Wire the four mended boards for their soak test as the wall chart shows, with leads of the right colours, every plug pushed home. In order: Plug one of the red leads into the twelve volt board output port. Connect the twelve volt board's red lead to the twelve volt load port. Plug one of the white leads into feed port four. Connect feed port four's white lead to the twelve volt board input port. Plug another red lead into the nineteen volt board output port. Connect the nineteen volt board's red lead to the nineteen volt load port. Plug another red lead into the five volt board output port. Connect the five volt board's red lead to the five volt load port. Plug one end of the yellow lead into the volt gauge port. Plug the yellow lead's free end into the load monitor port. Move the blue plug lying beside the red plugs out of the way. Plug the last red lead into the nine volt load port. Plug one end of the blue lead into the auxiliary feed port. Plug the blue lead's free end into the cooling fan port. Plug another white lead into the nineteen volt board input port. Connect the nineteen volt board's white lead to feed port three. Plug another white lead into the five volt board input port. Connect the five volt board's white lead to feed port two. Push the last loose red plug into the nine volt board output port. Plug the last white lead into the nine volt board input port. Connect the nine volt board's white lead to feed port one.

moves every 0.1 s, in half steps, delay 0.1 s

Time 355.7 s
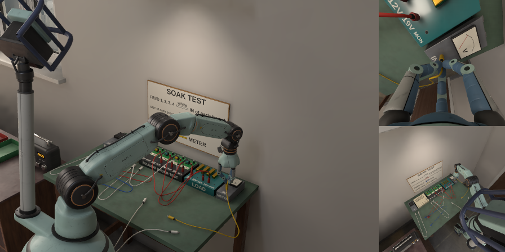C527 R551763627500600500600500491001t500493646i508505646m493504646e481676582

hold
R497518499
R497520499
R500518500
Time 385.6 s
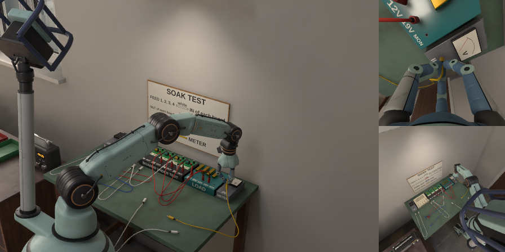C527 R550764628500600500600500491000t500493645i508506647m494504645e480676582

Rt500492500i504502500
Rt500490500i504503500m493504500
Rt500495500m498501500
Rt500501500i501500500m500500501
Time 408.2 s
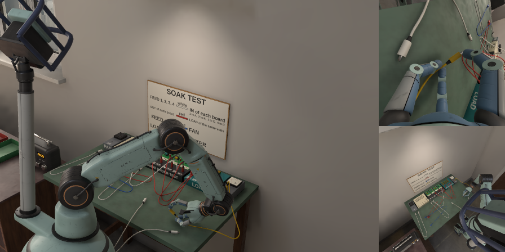C527 R496780580433562540517461590032t500492647i547527647m492505647e491669553

hold
hold
hold
hold
R502498499507500512500
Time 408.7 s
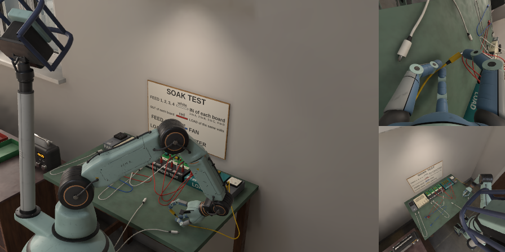C527 R496780580433562540517461590032t500492647i547527647m492505647e491669553

R504494498514500522500
R504494498516500526500
R502494499516500526500
R502498499516500526500
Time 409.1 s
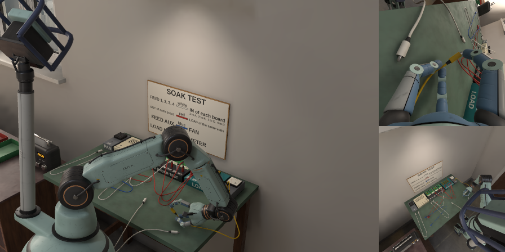C527 R497779580425550544523457587032t500492647i547527647m492505647e494676551

R501502497516500526500
R501504497509500516500
R500502500
hold
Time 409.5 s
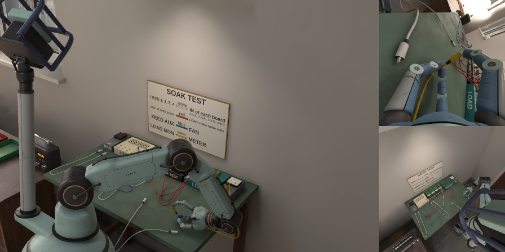C527 R497778580418533548530453583032t500492647i547527647m492505647e498687549

R500500500500502500500
hold
R500500500
hold
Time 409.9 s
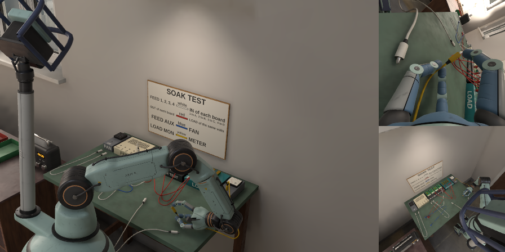C527 R497778580419532549531453583032t500492647i547527647m492505647e498687549

hold
hold
R500504500498500494500
R500508500493500490500
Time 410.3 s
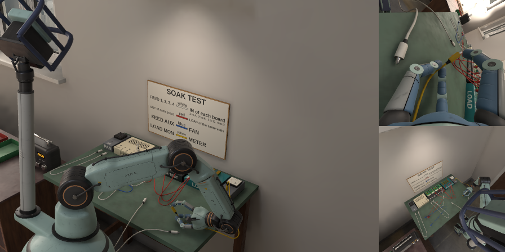C527 R497778580419532549531453583032t500492647i547527647m492505647e498686549

R498508501493500488500
R498508501493500490500
R500506500497500493500
hold
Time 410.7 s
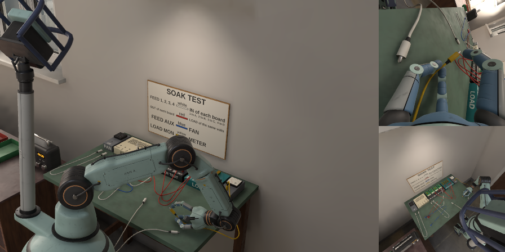C527 R497780580422541547527455585032t500492647i547527647m492505647e497683550

hold
hold
Ri498499500
Ri487493500
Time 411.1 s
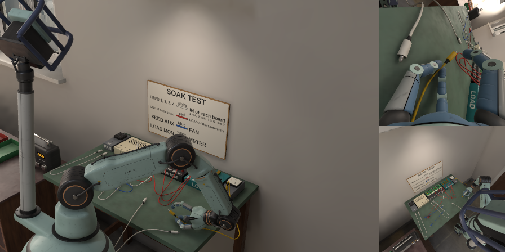C527 R497781580422542547526454585032t500492647i547527647m492505647e497682550

Ri494497503
Ri494497503
Ri494497503
Ri491495501
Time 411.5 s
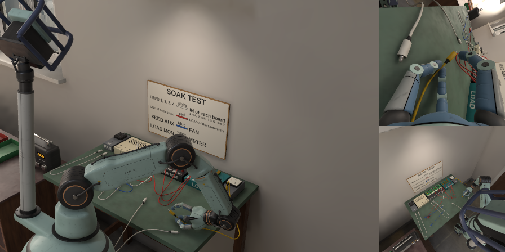C527 R497781580422542547526454585026t500492647i539523650m492505647e497682550

Ri490494500
Ri489494500
Ri490494499
Ri490494499
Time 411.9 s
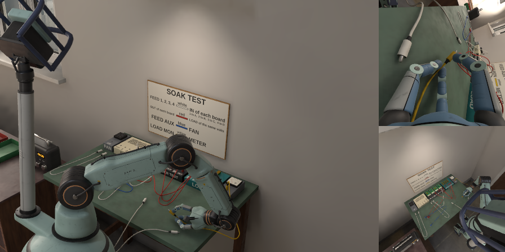C527 R497781580422542547526454585017t500492647i527516650m492505647e497682550

Ri489494498
Ri490494498
Ri490494498
Ri490494497
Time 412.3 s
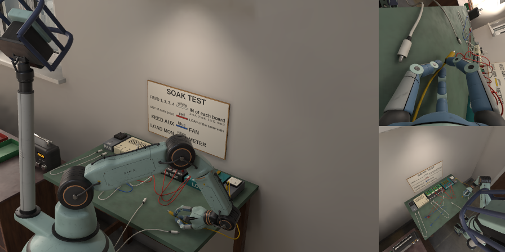C527 R497781580422542547526454585008t500492646i515509648m492505647e497682550

Ri491495497
hold
hold
hold
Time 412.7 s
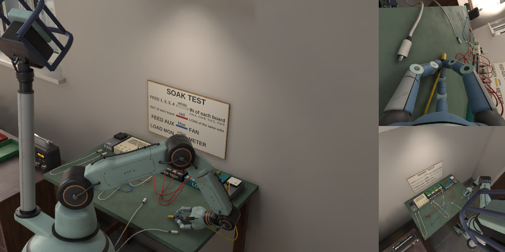C527 R497781580422542547526454585002t500492647i508505647m492505647e497682550

hold
hold
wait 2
R500498500
R500496500
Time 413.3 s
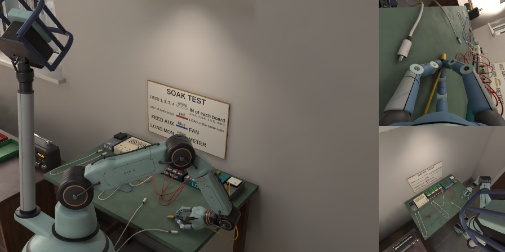C527 R497781580422542547526454585002t500492647i508504647m492505647e497682550

R500496500
R500490500496500502500
R499466503481504502500
R499438503465506500500
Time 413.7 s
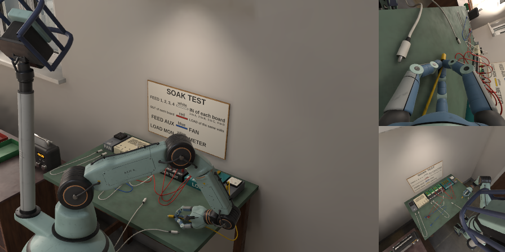C527 R497779580422542546527455585002t500492647i508504647m492505647e497681550

R499410503448512496500
R500396504440518493500
R502390510440522487500
R506394519442524481500
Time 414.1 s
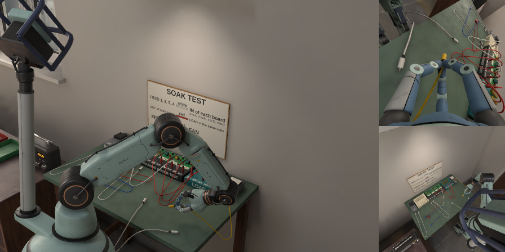C527 R497762580427559535535487593002t500492647i508504647m492505647e485659553

R523412544447526477500
R543442569452524475500
R555472583457526475500
R558490588462532473500
